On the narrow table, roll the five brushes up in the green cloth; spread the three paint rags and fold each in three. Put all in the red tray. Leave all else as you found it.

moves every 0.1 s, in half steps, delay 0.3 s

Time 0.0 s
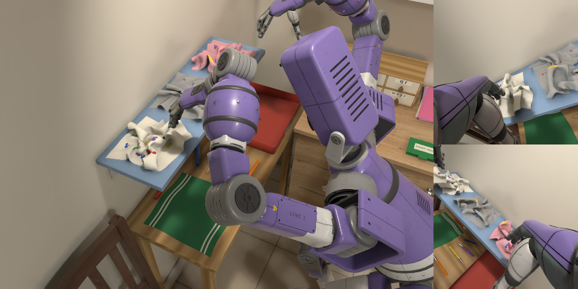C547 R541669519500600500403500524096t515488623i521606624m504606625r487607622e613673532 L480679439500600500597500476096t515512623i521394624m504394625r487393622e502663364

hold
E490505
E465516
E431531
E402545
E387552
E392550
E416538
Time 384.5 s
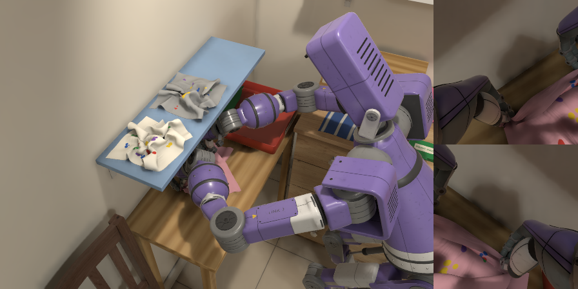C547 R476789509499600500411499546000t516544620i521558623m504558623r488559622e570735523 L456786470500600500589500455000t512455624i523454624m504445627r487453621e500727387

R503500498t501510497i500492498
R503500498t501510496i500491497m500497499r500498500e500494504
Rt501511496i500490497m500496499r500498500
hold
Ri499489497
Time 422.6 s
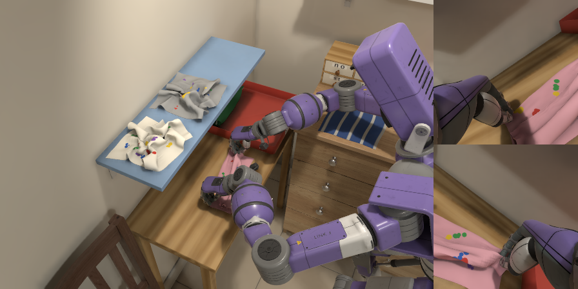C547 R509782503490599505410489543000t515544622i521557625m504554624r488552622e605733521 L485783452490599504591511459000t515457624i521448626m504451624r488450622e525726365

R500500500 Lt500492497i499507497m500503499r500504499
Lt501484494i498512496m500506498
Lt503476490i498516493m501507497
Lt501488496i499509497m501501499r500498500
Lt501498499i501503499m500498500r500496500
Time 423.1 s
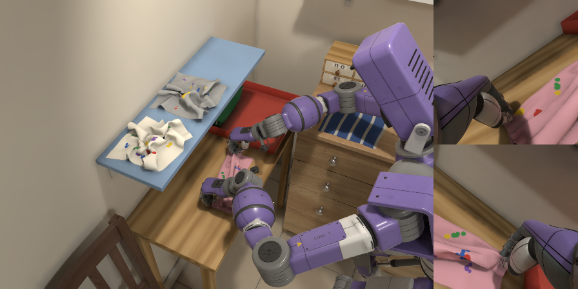C547 R506784504484599507410483540000t515544622i521557625m504554624r488552622e606735521 L484784452485599507590517459000t515457624i521448626m504451625r488451622e525728365

Lt500501499i502502499m499497500
hold
Lt500498499i500503499m500499500
Lt500497499
R509488495500504504500e504494507 L503494501497502495500t500499499i500501499m500499500r500498501
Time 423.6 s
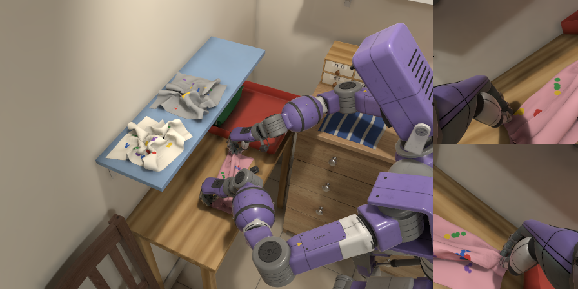C547 R506784504484599507410483540000t515544622i521557625m504554624r488552622e606735521 L484784452485599507590517459000t515456624i522447626m504451625r488450621e525728365

R516476488502506508500 L504486502494504487500t500502500i500499500m500498501r500497500
R519472486502506508500 L506482501493506485500t500510501i500491501m500491501r500491500
R522476486504506507500 L506484501492508484500t500506501i499496500m500496500r500496500
R522484486504504507500 L507492500493504485500t500509501i499493500m500492500r500493500
R521490485504502507500 L507496500495502491500t500502500i499499499m500498500r500498500
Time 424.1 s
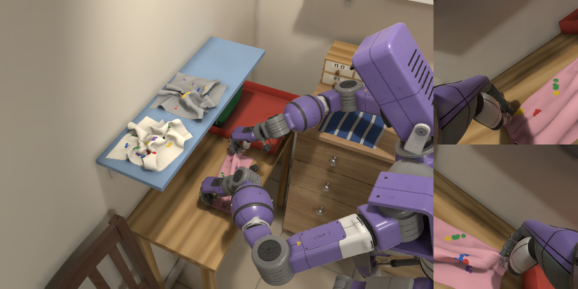C547 R507782503482598508411481541000t515544622i521557625m504554624r488552622e607734522 L484784452488599506590513458000t515457623i522447626m504449625r488448622e525726365

R519494486503502505500 L509500499495500491500t500506500i500494500m500493500r500494500
R520494487503500505500 L509500499495500491500t500501500i500498500m500498500r500498500
R520494487501500506500 L509500499498500492500t500506500i500494500m500493500r500494500
R520496487501500506500 L509500499498500492500t500501500i500499499m500498500r500498500e498490504
R518496487503500505500 L508500498495500491500t500505500i500495500m500495500r500494500
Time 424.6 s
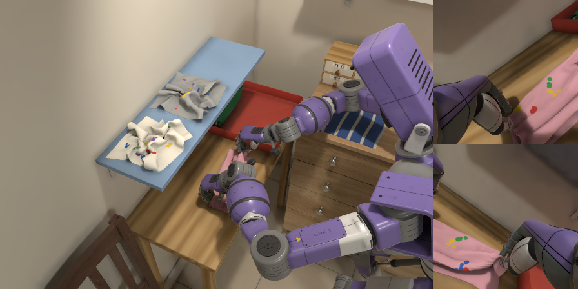C547 R513777499476596513415473544000t515544622i521557625m504554624r488552622e610735524 L487781452501600499589499454013t515467624i521439626m504440625r488439621e524724367

R518498487503500505500 L507500500496500493500i500496500
R511500491502500503500 L504500500497500495500
R503500498
R500500500
hold
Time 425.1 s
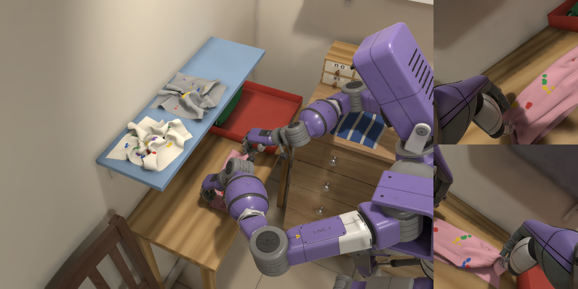C547 R519776496470594515416467543000t515544622i521557625m504554624r488552622e614737525 L490781452509600496589490455025t514473624i521433626m504433625r488432621e523722368

hold
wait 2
L509508499501500502500
L516516499
L516518499501500502500
L512516500501500502500
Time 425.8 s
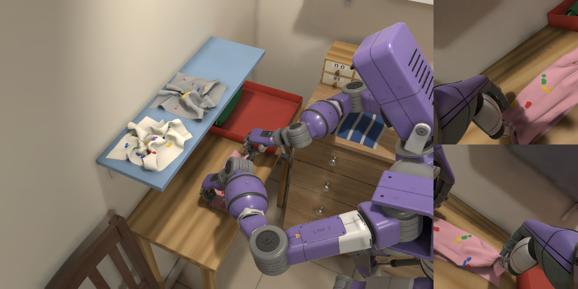C547 R519775495470594516416466543000t515544622i521557625m504554624r488552622e614738525 L490781452510599495588489455027t514474624i521432625m504432625r488431621e523722369

L507514500
L502510499
L500508500
L500508500
hold
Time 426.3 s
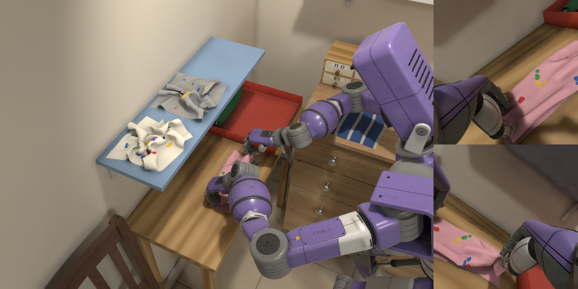C547 R519775495470594516416466543000t515544622i521557625m504554624r488552622e614738525 L493785452508600496589491454027t514474624i521432625m504432625r488431621e524724368

hold
Lt501498500i500503500m500502500r500502500
Lt501492498i500504499m500502499r500507500
L502500499t502485496i499508498m500504499
Lt502483495i499509497m500505498
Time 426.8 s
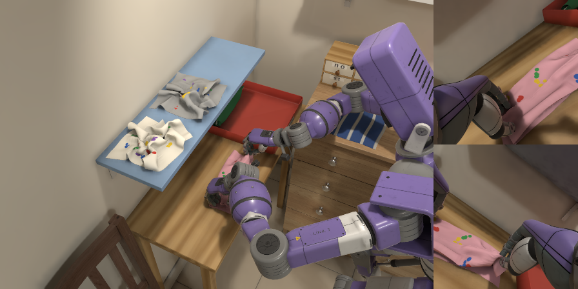C547 R519775495470594516416466543000t515544622i521557625m504554624r488552622e614738525 L493786452508600496589491454027t514474624i521432625m504432625r488431621e524725368

Lt501486496i500508498
Lt501490497i500506498m501504499r500502500
L502500499t500493498i500505499m501503500r500502500
Lt500493498i500506499m500504500r500503500
L502500499t501493497i500507498r500503500
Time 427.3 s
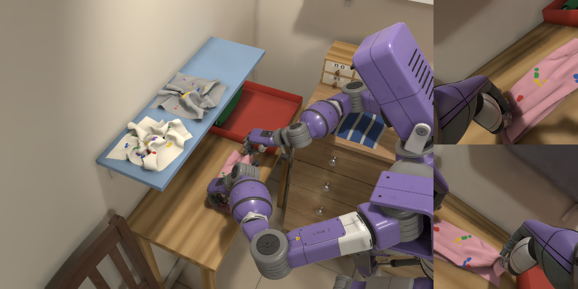C547 R519775495470594516416466543000t515544622i521557625m504554624r488552622e614738525 L493786451508600496589491454000t517455620i521442623m504438623r488438621e524725368

L502500499t501494498i499507498m500504499r500504500
L502502499t501494498
Lt501493498i499508498
Lt501494498m500502500r500502500
Lt502493497
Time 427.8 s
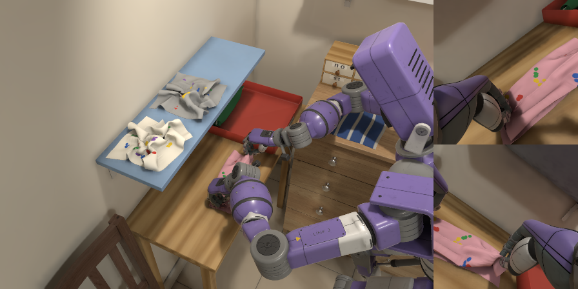C547 R519775495470594516416466543000t515544622i521557625m504554624r488552622e614738525 L494786451508600496589491454000t516452619i521444623m504444623r488443621e524725368

L502500499t502492497i500509497m500503500r500502500
Lt502491496i500510496
L502500499r500502500
L502500499t502491496m500502499
Li499510496
Lm500502499
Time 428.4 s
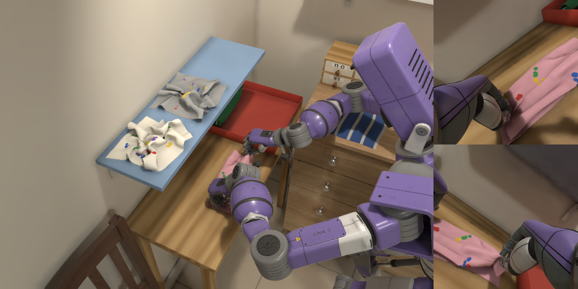C547 R519775495470594516416466543000t515544622i521557625m504554624r488552622e614738525 L494787451508600496589491454000t515451620i521444624m504446623r488446621e524725367

hold
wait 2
R501496502501500502500 L503488498504500507500
R503494501e501492506 L506476494508500516500
R504492500502500503500 L506472491509500518500
R503490501 L507472493509500518500
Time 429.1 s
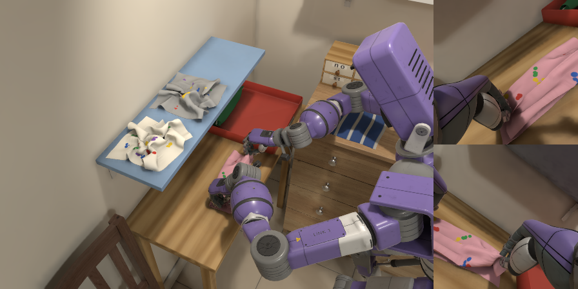C547 R519775496470594516416466543000t515544622i521557625m504554624r488552622e614738525 L495786451508600496589492454000t515451620i520444624m504447623r488447621e524725367

R503488501501500502500 L509472495509500518500
R503488501501500502500 L509472492509500518500
R504486500502500503500 L511472491509500515500e505492478
R506482499501500506500 L513472490510500517500i500511496e506492475
R508480498 L516472488509500518500
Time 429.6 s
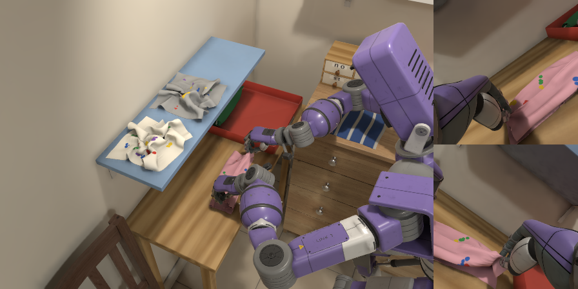C547 R520773496468593517417464542000t515544622i521557625m504554624r488552622e615736526 L496779449492600504589509455000t515451620i520444624m504447623r488447621e525724361

R509482499502500503500 L518472487509500518500
R509480499 L516472488509500518500t502491496
R511480498502500503500 L518474487509500518500r500501500
R511482498503500505500 L518478487509500518500
R511488498503500505500 L520484487508500516500m500502500
